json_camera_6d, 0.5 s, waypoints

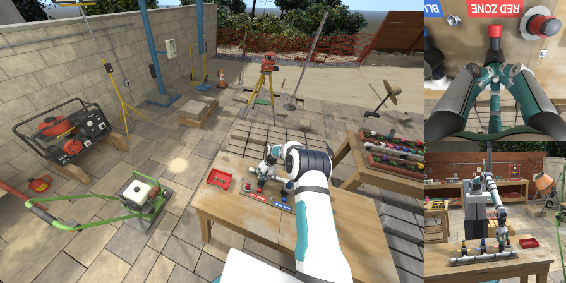R 340 236 1040, 0 72 69, -22 -67 71, 7, tips 0 -11 146, 11 -3 145, 7 9 146, -7 10 146, -11 -3 146. Base. Camera 981, 0 -72 -69
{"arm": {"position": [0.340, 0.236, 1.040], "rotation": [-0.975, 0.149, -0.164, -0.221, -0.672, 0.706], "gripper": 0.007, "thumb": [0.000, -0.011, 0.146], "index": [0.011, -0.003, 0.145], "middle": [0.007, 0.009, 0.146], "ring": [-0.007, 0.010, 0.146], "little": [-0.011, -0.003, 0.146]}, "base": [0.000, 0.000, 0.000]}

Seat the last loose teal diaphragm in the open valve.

{"arm": {"position": [0.341, 0.244, 1.046], "rotation": [-0.975, 0.150, -0.163, -0.221, -0.673, 0.705], "gripper": 0.000, "thumb": [0.000, -0.001, 0.140], "index": [-0.001, 0.001, 0.137], "middle": [-0.003, -0.004, 0.136], "ring": [0.001, -0.002, 0.137], "little": [0.002, 0.001, 0.137]}, "base": [0.000, 0.000, 0.000]}
